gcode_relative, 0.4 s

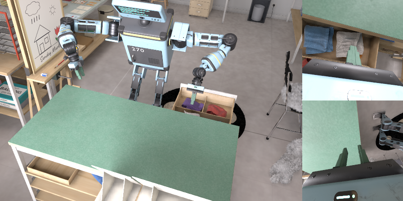R 481 -333 941, 1 27 -96, -100 3 0, 32. L 389 425 830, 59 -2 -81, -4 -100 0, 0. Base. Camera 1891 516 2019, -76 -19 -63, -27 96 4

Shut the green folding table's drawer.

T2 G91 G1 X-14.4 Y17.4 Z29.8 A0.0 B2.3 C0.0 S0.2
